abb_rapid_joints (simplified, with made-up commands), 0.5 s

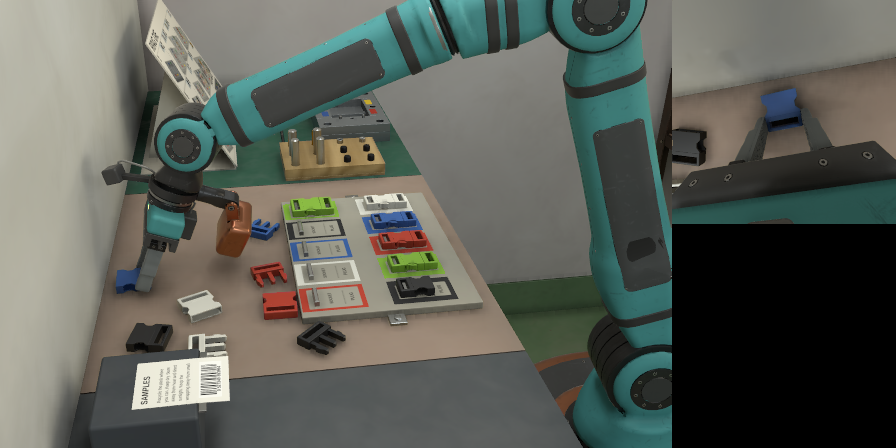R joints 13 12 103 7 43 164, 815 -160 18, 39 -1 -92, -3 -100 0, 46. Camera 756 857 614, -20 -86 -47, -97 23 -1
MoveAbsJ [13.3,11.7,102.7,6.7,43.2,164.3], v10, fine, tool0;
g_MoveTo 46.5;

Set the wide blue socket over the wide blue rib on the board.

MoveAbsJ [15.9,9.6,100.4,15.2,50.7,141.6], v100, fine, tool0;
g_MoveTo 37.3;
